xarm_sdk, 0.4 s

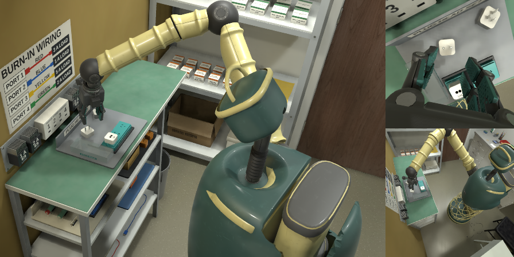R 775 -107 123, 17 -8 -98, -44 -90 0, 53. Base. Camera -232 854 1203, 39 -67 -63, -82 -56 9
arm.set_servo_cartesian([775.4, -106.8, 122.7, -179.9, -10.7, -26.4])
arm.set_gripper_position(403)
base.move(0.0, 0.0, 0.0)

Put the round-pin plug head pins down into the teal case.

arm.set_servo_cartesian([788.9, -105.3, 113.0, -179.9, -25.3, -15.7])
